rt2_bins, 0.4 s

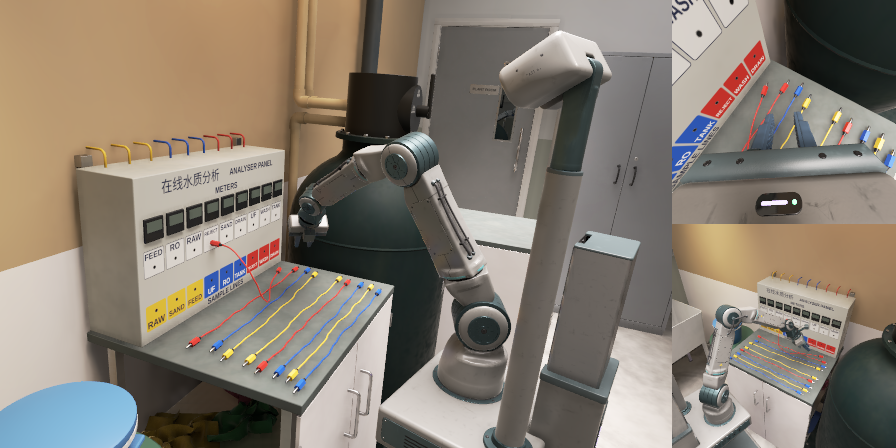R 656 -87 147, 50 -40 -77, -62 -78 0, 28. Base. Camera -225 942 605, 57 -77 -28, -79 -61 7

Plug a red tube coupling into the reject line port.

0 179 114 82 129 129 104 191 128 128 128
